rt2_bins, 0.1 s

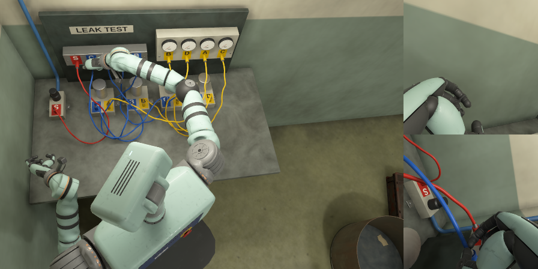R 683 -190 206, 49 -9 -87, 50 84 20, 0, tips 16 29 90, 16 44 92, 5 36 54. L 448 159 223, 74 -44 -51, -51 -86 0, 14, tips 14 -21 90, 14 -59 91, 6 -36 63. Base. Camera -125 96 1340, 23 -37 -90, -65 -75 14

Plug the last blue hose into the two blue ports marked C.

0 129 127 128 128 128 128 255 128 128 128 128 128 128 128 128 128 127 128 128 128 128 128 209 128 128 128 128 128 128 128 128 128 128 128 128
